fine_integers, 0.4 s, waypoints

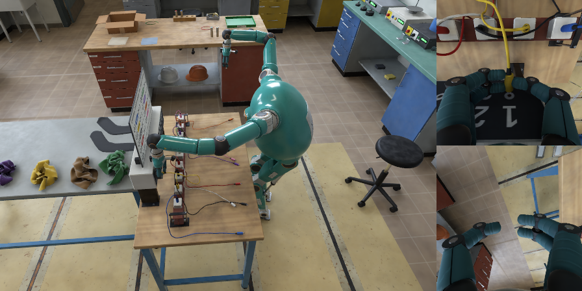R 394 -493 259, 1 0 -100, 1 100 0, 24, tips 0 -21 129, 12 20 130, -12 20 131. L 549 556 192, 0 1 -100, -19 98 1, 7, tips 0 12 127, 12 -13 129, -12 -12 129. Base. Camera 80 1394 1300, 14 -70 -70, -98 -19 -1
39403,-49274,25901,113,31305,25,2448,0,-2141,12948,1152,2029,13023,-1152,2005,13054,54935,55581,19220,-3075,31242,95,698,0,1166,12734,1151,-1300,12924,-1151,-1185,12936,0,0,0

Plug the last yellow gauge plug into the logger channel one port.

39485,-49264,25933,207,31299,21,2497,0,-2209,13000,1152,2086,13025,-1152,2071,13058,55916,55771,19220,-2911,31162,141,0,0,-393,11695,1151,114,12176,-1152,153,12163,-51,-36,0
